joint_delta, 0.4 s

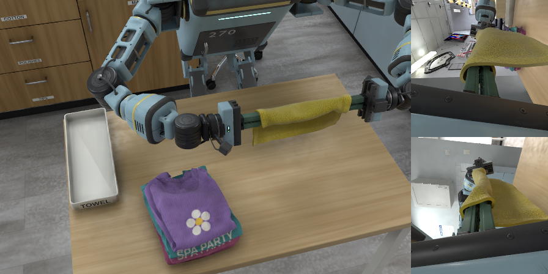R joints 100 41 -65 88 155 -49 173, 577 -63 987, -1 100 -1, 31 -1 -95, 4. L joints 134 50 -120 85 25 61 136, 574 154 986, 1 -100 6, 30 -5 -95, 5. Torso joints 316. Base. Camera 1327 -414 1828, -64 16 -75, 24 97 1

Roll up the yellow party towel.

R642490301494535547491496 L572496415485411493554495 B500500500
